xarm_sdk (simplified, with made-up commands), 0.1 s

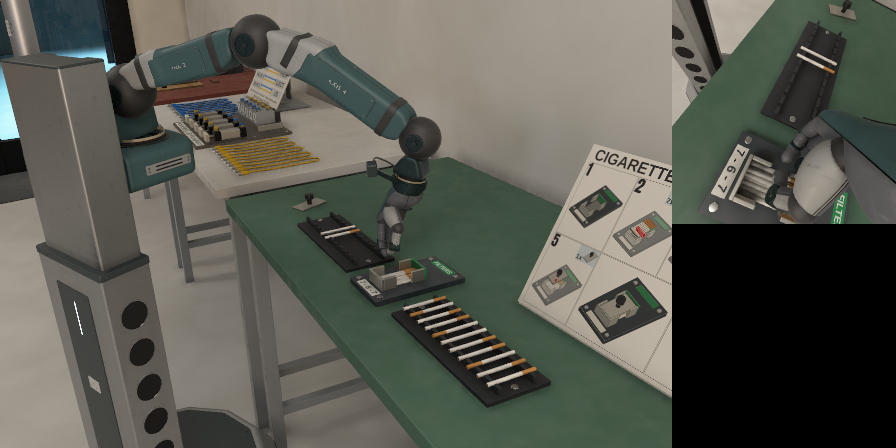R 200 -573 50, -46 -26 -85, 48 73 -48, 4, tips 17 33 107, 18 61 108, 6 43 74. Base. Camera -686 -1253 590, 68 62 -38, 66 -75 -6
arm.set_servo_cartesian([200.0, -572.6, 50.5, -150.6, -12.1, 139.9])
arm.set_gripper_position(35)
arm.move_thumb(17.4, 33.2, 106.5)
arm.move_index(18.0, 61.2, 107.6)
arm.move_middle(6.1, 43.0, 73.7)
base.move(0.0, 0.0, 0.0)

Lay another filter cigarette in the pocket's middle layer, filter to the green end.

arm.set_servo_cartesian([208.6, -557.4, 53.9, -146.2, -10.9, 125.5])
arm.move_thumb(17.4, 32.8, 106.5)
arm.move_index(17.9, 60.9, 107.5)
arm.move_middle(5.8, 43.4, 73.7)
